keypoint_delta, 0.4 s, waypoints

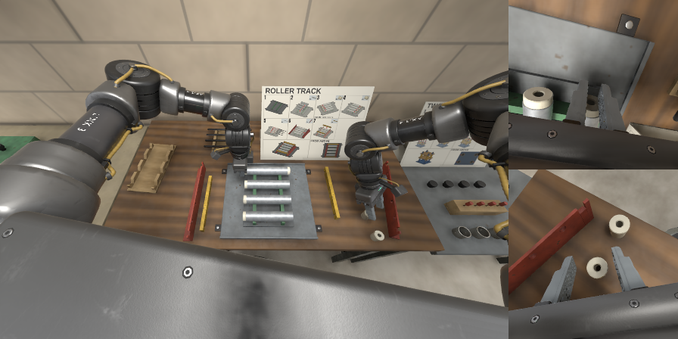R 416 594 214, 43 79 -44, -72 0 -70, 48. L -49 612 386, 0 100 0, 1 0 100, 16. Base. Head 10 57. Camera 662, 0 84 54, 100 0 0

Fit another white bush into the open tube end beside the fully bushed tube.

R498530501500500500500500500 L500500500 B500500500
